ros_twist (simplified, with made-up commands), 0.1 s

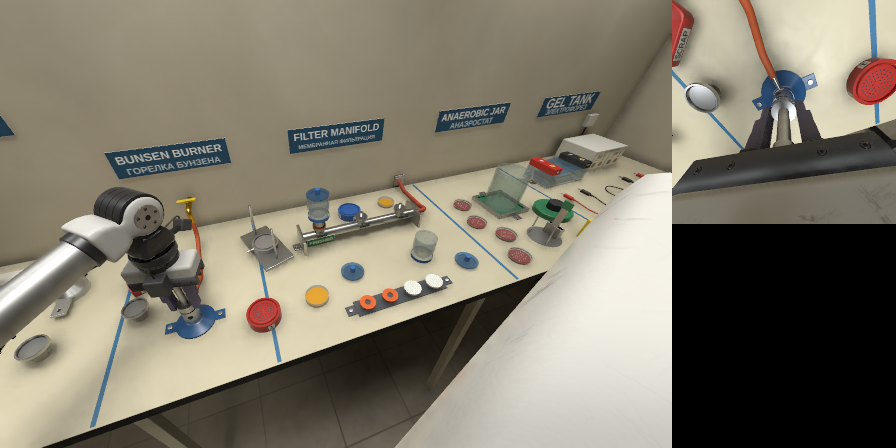R 676 -18 72, 0 0 -100, -50 -86 0, 32. Base. Camera 237 -53 534, 61 -48 -63, -62 -78 0

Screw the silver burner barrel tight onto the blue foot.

twist: {linear: {x: 0.000, y: 0.000, z: 0.000}, angular: {x: -0.02, y: -0.03, z: -0.04}}
gripper: {position: 0.022}
cmd_vel: {linear: {x: 0.000, y: 0.000}, angular: {z: 0.00}}
